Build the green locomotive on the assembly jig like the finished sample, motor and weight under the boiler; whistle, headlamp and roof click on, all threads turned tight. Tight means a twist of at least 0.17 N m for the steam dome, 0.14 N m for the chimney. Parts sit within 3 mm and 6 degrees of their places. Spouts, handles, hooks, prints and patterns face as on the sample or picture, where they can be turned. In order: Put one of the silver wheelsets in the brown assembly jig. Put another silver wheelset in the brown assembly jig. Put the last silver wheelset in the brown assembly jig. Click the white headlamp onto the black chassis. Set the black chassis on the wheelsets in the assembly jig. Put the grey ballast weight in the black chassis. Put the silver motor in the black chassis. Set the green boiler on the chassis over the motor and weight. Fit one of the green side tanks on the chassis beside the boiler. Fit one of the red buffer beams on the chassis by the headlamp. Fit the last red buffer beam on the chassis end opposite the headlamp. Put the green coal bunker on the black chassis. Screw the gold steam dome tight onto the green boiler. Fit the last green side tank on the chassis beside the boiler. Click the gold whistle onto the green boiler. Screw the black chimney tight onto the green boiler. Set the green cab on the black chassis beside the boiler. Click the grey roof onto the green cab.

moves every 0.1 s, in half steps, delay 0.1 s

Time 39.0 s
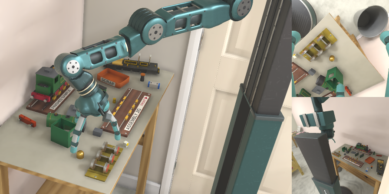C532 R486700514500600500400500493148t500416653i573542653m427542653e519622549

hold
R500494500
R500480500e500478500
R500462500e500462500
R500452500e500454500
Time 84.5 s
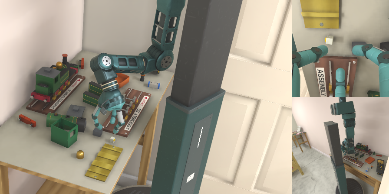C532 R498738581500600500428501570051t500466652i529517652m471517652e539686631

hold
hold
hold
B497500499
B489500495
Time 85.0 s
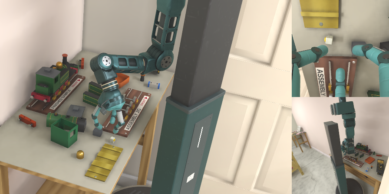C532 R498738581500600500428500570051t500466652i529517652m471517652e539686631

B477500489
B465501482
B454501477
B445501474
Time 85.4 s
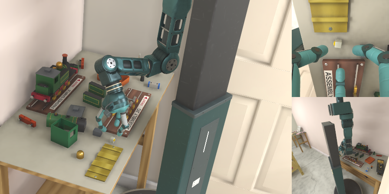C532 R507738573500600500432501573051t500466652i529517652m471517652e549686623

B438502472
B434502468
B431502467
B432502468
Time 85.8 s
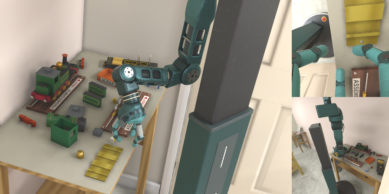C532 R521738560500600500438500579051t500466652i529517652m471517652e568686605

R500500500 B434502468
B440502472
B447501475
B456501480
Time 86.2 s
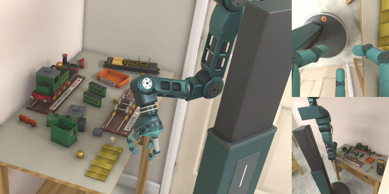C532 R535738545500600500445500584051t500466652i529517652m471517652e585686586

B467501484
B479501490
B491500496
hold
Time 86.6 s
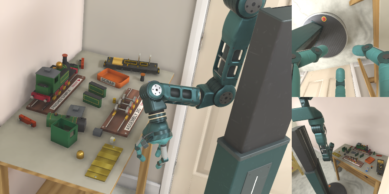C532 R540738539500600500448500585051t500466652i529517652m471517652e592686578

hold
hold
hold
hold
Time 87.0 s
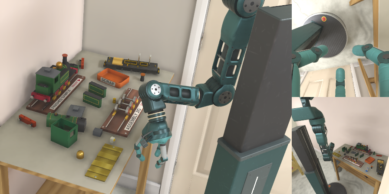C532 R539738540500600500448500585051t500466652i529517652m471517652e591686578

R501500507501490507500
R498502523503480516500
R496502537505468525500
R494502546505458532500
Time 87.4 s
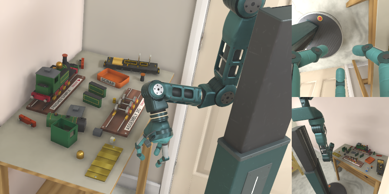C532 R539738543490600501438493578051t500466652i529517652m471517652e595686579

R494502559511444538500
R495502569517434540500
R494500578523426541500
R492498582529424536500
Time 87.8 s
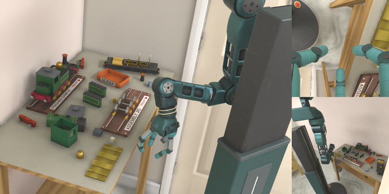C532 R537738557463593500416467542051t500466652i529517652m471517652e606685582

R492496582533422527500
R491496580537420519500
R491494580540420508500
R492492579544422500500
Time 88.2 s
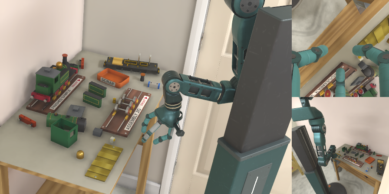C532 R535737574451587496415451482051t500466652i529517652m471517652e613683581

R491492577542424488500
R491496574539426478500
R492500569534432469500
R493504560529440466500
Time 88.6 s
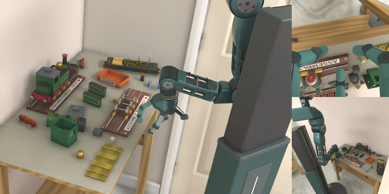C532 R534737589465594497434473430051t500466652i529517652m471517652e608684578

R493510548522448464500
R495514538515454464500
R496514527507462468500
R497514518504470473500
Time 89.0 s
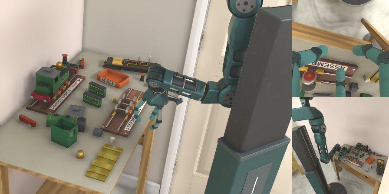C532 R534739597490600499457495410051t500466652i529517652m471517652e598686578

R499514511503480482500
R501514507502488490500
R500508503
hold
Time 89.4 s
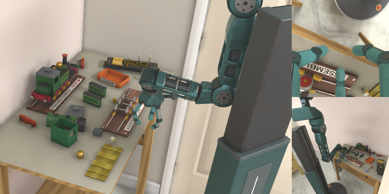C532 R534742599500600500467500406051t500466652i529517652m471517652e595686578

R500500500500500500500
hold
hold
R500500487498510507500
R501498473493522516500
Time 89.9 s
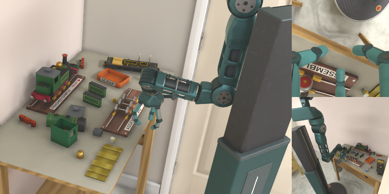C532 R534742598498600499464499407051t500466652i529517652m471517652e595686578

R506498457488532526500
R505496444485542533500
R508494428478554536500
R507492417470562535500
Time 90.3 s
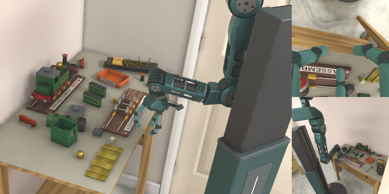C532 R535741587475597493441480422051t500466652i529517652m471517652e604685579

R509492410464568529500
R509492407461572522500
R509494407459576510500
R511498406460576499500
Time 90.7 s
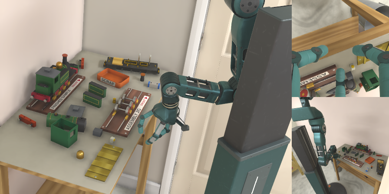C532 R536739565454588489416453475051t500466652i529517652m471517652e612683583

R511502406463576486500
R512504407467574475500
R510506411474568465500
R509506417483562460500
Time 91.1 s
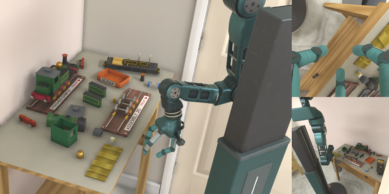C532 R539740549463592492409466523051t500466652i529517652m471517652e605685584

R509504426490554459500
R508502434494546461500
R508500447499536464500
R507498458503530469500
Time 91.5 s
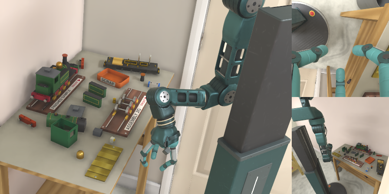C532 R541741536487599497417491554051t500466652i529517652m471517652e592686578

R506498469504522476500
R502500477502516483500
R503500487501508492500
hold
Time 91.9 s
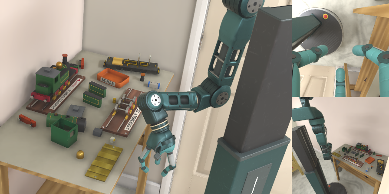C532 R543741531500600500423500564051t500466652i529517652m471517652e586686575

hold
hold
B503500502
B511500506
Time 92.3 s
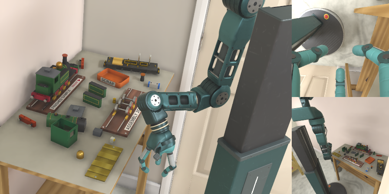C532 R543741531500600500423500564051t500466652i529517652m471517652e586686575

B523500511
B536501517
B547501523
B555501527
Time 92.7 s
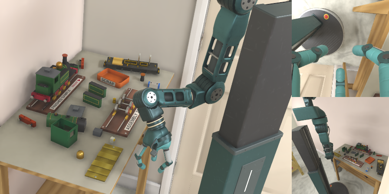C532 R537741539500600500420499560051t500466652i529517652m471517652e578686585

B562502529
B566502532
B569502532
B568502531
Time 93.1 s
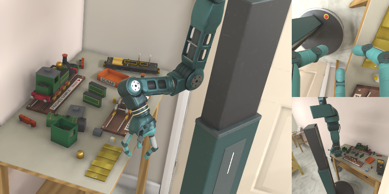C532 R523741555500600500415500553051t500466652i529517652m471517652e560686605

B566502532
B560502529
B553501525
B543501520
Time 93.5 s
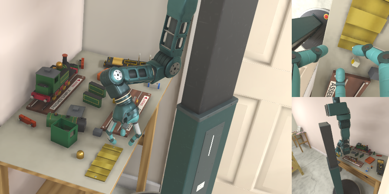C532 R508741569500600500411500546051t500466652i529517652m471517652e542686621

B532501515
B520501510
hold
hold
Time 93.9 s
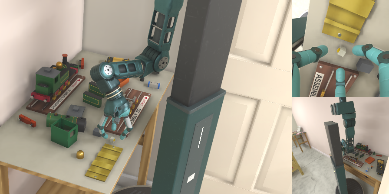C532 R503741574500600500410500543051t500466652i529517652m471517652e534686627

hold
hold
hold
hold
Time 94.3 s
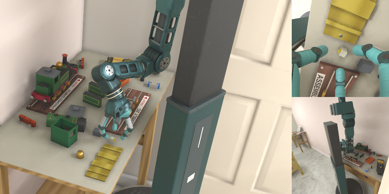C532 R504741573500600500410500543051t500466652i529517652m471517652e535686627

R496514501500498500500t500503500i498499500m502499500
R499528498500494500500t500505500i496498500m504498500
R500528497
R500520497t500505500i496498500m504498500
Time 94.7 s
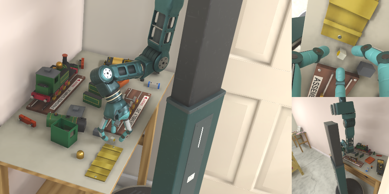C532 R503745573500600500409500541044t500470652i526515652m474515652e534686626

R498512501t500504500i496498500m504498500
R498508501t500504500
Rt500504500i496498500m504498500
Rt500504500i496498500m504498500
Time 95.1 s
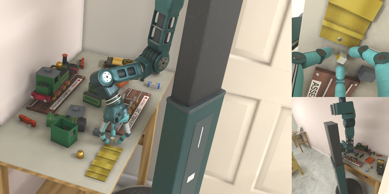C532 R503747573500600500409500541034t500475652i522513652m478513652e534686626

Rt500504500m504498500
R500500500t500504500i496498500m504498500
Rt500504500i496498500m504498500
Rt500504500i496498500m504498500
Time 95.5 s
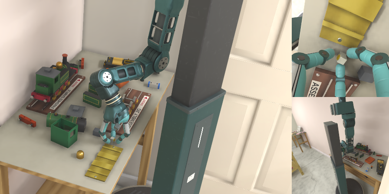C532 R503747573500600500409500541023t500481652i517510652m483510652e534686626

Rt500504500i496498500m504498500
Rt500504500i496498500m504498500
Rt500504500i496498500m504498500
Rt500504500i496498500m504498500
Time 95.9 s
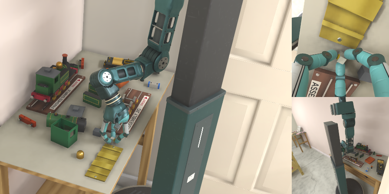C532 R503747573500600500409500541015t500485653i514508653m486508653e534686626

Rt500502499i497498498m504498498
Rt500507496i491495494m510494494
Rt500511493i485491490m515491490
Rt500512494i484491491m516491491
Rt500510495
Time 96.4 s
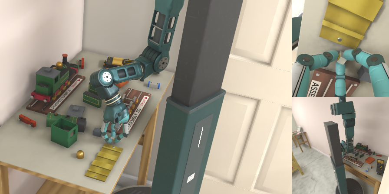C532 R503747573500600500409500541011t500487651i513507651m487507652e534686626

hold
hold
R498492504498496504500
R495482512495492509500
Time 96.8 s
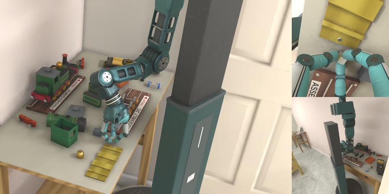C532 R503747573500600500409500541011t500487651i513507652m487507652e534686627

R486472527491486520500
R480468542489480530500
R470462561491476539500
R463460577496474545500
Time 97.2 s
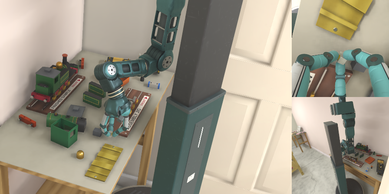C532 R499741580484598492406487530011t500487651i513507652m487507652e543686634

R457462590504474549500
R454466598513476547500
R451472605520478540500
R454478608528480534500
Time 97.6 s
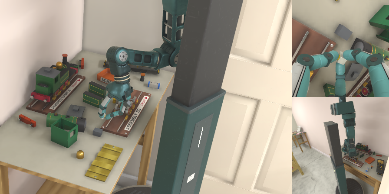C532 R490733598455589490411456512011t500487651i513507652m487507652e556684641

R458482610536482528500
R461484613541482521500
R466486616541484513500
R473488618543486506500
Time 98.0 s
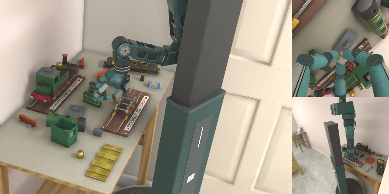C532 R481729621441581502420442487011t500487651i513507652m487507652e563682639

R480490617544488497500
R489494618542490488500
R500494619537494482500
R513492619533496478500i485492491m516492490
